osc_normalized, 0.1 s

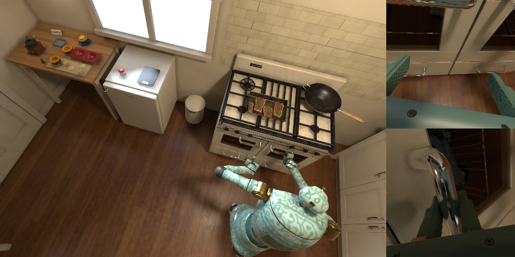R 687 80 678, 74 18 -65, -63 -17 -76, 22. L 476 330 687, 76 0 -65, 0 -100 -1, 110. Base. Camera -339 582 2474, 40 19 -90, 50 -86 4

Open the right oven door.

[-0.046, -0.024, 0.001, -0.004, -0.003, 0.038, 0.71, 0.000, 0.000, 0.000, 0.000, 0.000, 0.000, -1.00, 0.000, 0.000, 0.000]
